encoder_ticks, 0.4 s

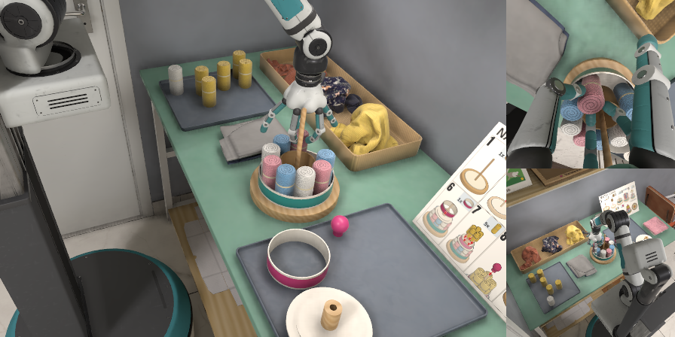R joints 16 47 94 0 39 91, 603 -155 916, -2 0 -100, -28 -96 0, 38, tips 0 -26 145, 100 -33 140, 16 23 145, -16 22 146, -89 -29 145. Torso joints 783. Base. Camera 91 -933 1574, 34 69 -65, 91 -42 3
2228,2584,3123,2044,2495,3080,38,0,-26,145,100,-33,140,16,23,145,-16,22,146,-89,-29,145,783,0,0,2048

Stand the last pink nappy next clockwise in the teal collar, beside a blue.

2229,2599,3121,2044,2479,3080,24,0,-23,144,99,-32,141,14,21,144,-13,19,144,-89,-29,145,783,0,0,2048
